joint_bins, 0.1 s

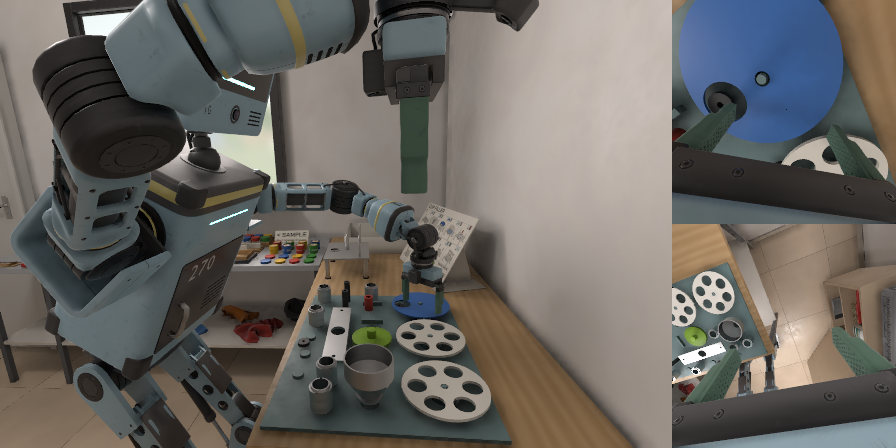R joints 155 34 -103 53 110 -115 20, 569 -349 493, 0 0 -100, 0 -100 0, 110. L joints 115 35 -109 70 -85 70 -96, 609 280 57, 0 0 -100, 76 -65 -1, 110. Torso joints 399. Base. Camera 563 -689 517, -21 96 -21, 98 20 -4

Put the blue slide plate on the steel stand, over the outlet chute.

128 128 128 127 128 128 128 255 128 127 128 127 128 128 128 255 128 128 128 128
